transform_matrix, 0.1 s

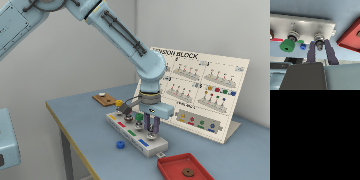R 543 -296 76, -1 0 -100, 31 -95 -1, 23. Camera 161 -805 427, 51 79 -34, 84 -54 0
matrix: 0.951 0.310 -0.011 0.543 0.310 -0.951 0.004 -0.296 -0.009 -0.007 -1.000 0.076; gripper: 0.023

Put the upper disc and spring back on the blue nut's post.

matrix: 0.951 0.310 -0.010 0.543 0.310 -0.951 0.003 -0.296 -0.008 -0.006 -1.000 0.069; gripper: 0.000
